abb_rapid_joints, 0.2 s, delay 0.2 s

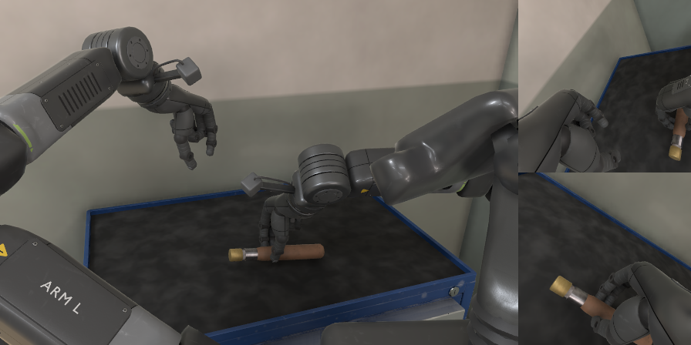R joints 117 0 -89 94 -107 78 -92, 447 164 45, -3 13 -99, 98 22 0, 19, tips 16 30 124, 24 64 125, 6 64 125, -10 43 56, -22 42 51. L joints -10 125 41 92 136 -63 -7, 479 288 219, 4 -15 -99, -85 52 -11, 21, tips 15 -21 124, 15 -72 125, 6 -43 74, -10 -40 66, -22 -39 59. Torso joints 207. Camera -214 222 494, 91 -5 -41, -4 -100 1
T_ROB_R: MoveAbsJ [117.1,0.4,-88.9,94.2,-106.6,78.3,-92.1], vmax, fine, tool0;
T_ROB_R: g_MoveTo 19.0;
T_ROB_R: Set_thumb [15.5,30.1,123.8];
T_ROB_R: Set_index [23.6,64.0,125.5];
T_ROB_R: Set_middle [6.5,64.2,124.8];
T_ROB_R: Set_ring [-9.9,42.8,55.6];
T_ROB_R: Set_little [-21.7,41.5,51.1];
T_ROB_L: MoveAbsJ [-9.6,124.9,40.7,91.6,136.1,-63.4,-6.8], vmax, fine, tool0;
T_ROB_L: g_MoveTo 21.5;
T_ROB_L: Set_thumb [14.9,-21.4,124.3];
T_ROB_L: Set_index [15.3,-72.4,125.3];
T_ROB_L: Set_middle [6.4,-43.4,74.0];
T_ROB_L: Set_ring [-10.3,-40.0,66.0];
T_ROB_L: Set_little [-21.6,-38.8,59.3];
Set_torso [206.9];

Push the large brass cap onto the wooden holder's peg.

T_ROB_R: MoveAbsJ [117.6,-3.7,-92.2,92.1,-106.9,81.1,-93.8], vmax, fine, tool0;
T_ROB_R: g_MoveTo 4.5;
T_ROB_R: Set_thumb [17.4,56.1,113.8];
T_ROB_R: Set_index [21.7,49.9,120.3];
T_ROB_R: Set_middle [5.9,51.4,119.1];
T_ROB_R: Set_ring [-10.0,43.1,55.2];
T_ROB_R: Set_little [-21.1,40.7,51.9];
T_ROB_L: g_MoveTo 21.3;
T_ROB_L: Set_thumb [15.1,-21.2,124.3];
T_ROB_L: Set_index [15.2,-72.3,125.2];
T_ROB_L: Set_middle [6.4,-43.5,74.2];
T_ROB_L: Set_ring [-9.9,-40.0,65.7];
T_ROB_L: Set_little [-21.3,-38.8,59.2];
